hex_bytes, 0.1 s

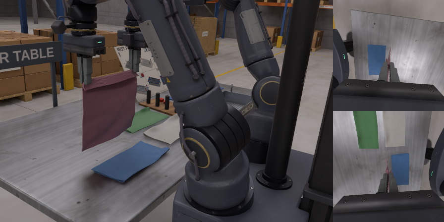R -95 213 1026, 0 100 0, 85 0 -53, 4. L -212 212 841, 1 100 0, -85 1 53, 5. Base. Camera 491, 2 33 94, 100 -5 0

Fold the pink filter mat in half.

7FD7FF818800800800FFF801801818800800800F16800800800
